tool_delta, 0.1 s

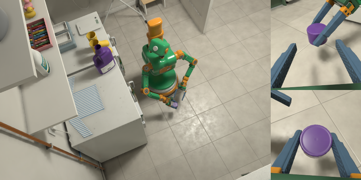R 175 2185 873, 69 71 -10, -16 2 -99, 57. L 204 2158 946, -40 32 -86, -91 0 43, 80. Camera 2366, -11 89 44, 99 12 0

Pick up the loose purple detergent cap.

R486501515500500500497 L480500507
